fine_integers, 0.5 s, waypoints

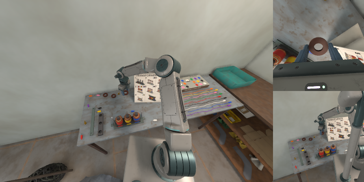R 538 315 169, 1 0 -100, 90 -44 1, 55. Base. Head 6 49. Camera 1 158 810, 66 7 -75, 10 -99 0
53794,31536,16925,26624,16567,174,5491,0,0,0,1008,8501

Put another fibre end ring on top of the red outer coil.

34088,33299,17538,26658,16582,108,4709,-5,0,1,1035,8507
